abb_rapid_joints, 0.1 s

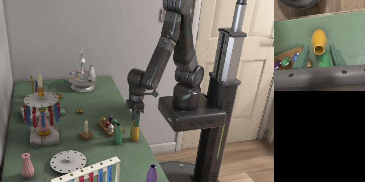R joints -34 33 113 0 34 36, 388 143 106, 0 0 -100, 3 100 0, 44. Torso joints 449. Base. Camera 785 1353 867, -28 -86 -43, -96 29 6
MoveAbsJ [-34.1,33.1,113.2,0.0,33.8,36.1], vmax, fine, tool0;
g_MoveTo 44.3;
Set_torso [449.1];
Set_base [0.0,0.0,0.0];

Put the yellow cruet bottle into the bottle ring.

MoveAbsJ [-34.1,34.0,113.4,-0.1,32.5,36.1], vmax, fine, tool0;
Set_base [-0.1,0.0,0.0];
